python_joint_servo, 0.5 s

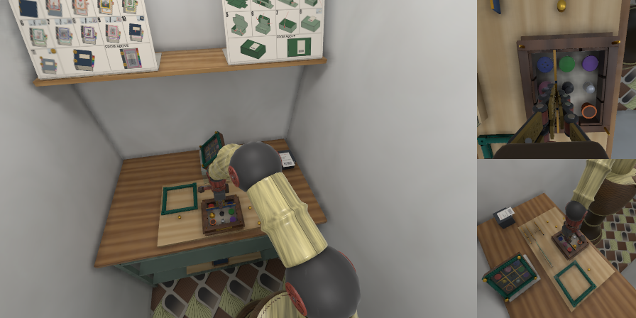R joints -35 34 29 82 0 34 107, 542 354 83, 1 1 -100, -95 -31 -1, 3. Torso joints 338. Base. Camera 58 207 988, 67 8 -74, 12 -99 0
arm.servo_j([-0.604, 0.590, 0.508, 1.435, 0.003, 0.594, 1.861])
arm.gripper.move(0.003)
torso.move(0.338)
base.move(0.000, 0.000, 0.000)

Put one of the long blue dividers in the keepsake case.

arm.servo_j([-0.602, 0.600, 0.511, 1.430, 0.004, 0.586, 1.859])
arm.gripper.move(0.000)
